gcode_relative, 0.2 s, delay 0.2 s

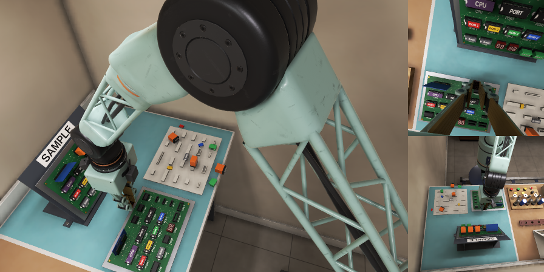R 753 -168 68, 1 -1 -100, 6 -100 1, 17. Camera 388 162 907, 20 -60 -77, -95 -31 -1

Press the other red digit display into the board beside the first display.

G91 G1 X-28.4 Y11.1 Z-0.3 A0.0 B0.3 C16.2 S8.4
